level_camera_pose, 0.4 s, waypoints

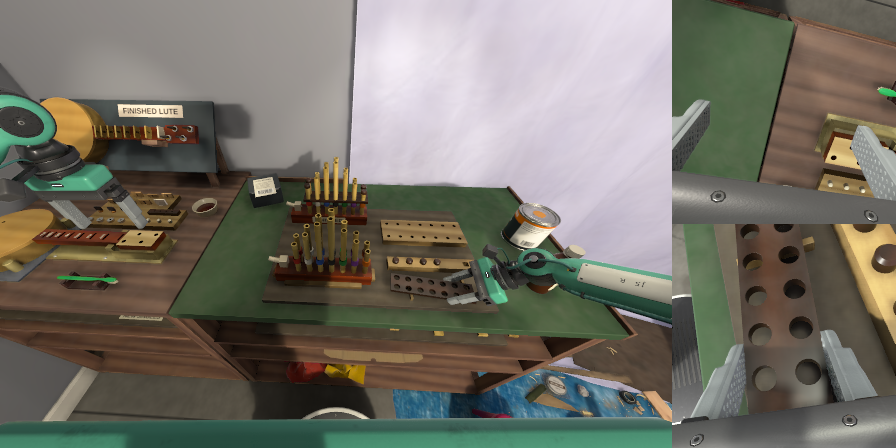R 327 586 331, -69 71 12, 17 0 99, 56. L -469 326 342, 0 100 0, -100 0 -1, 110. Base. Camera 1527, 0 70 72, 100 0 0
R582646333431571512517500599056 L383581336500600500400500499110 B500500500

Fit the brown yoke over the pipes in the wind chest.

R566612337430571509513500599046 L383581335500600500400500499110
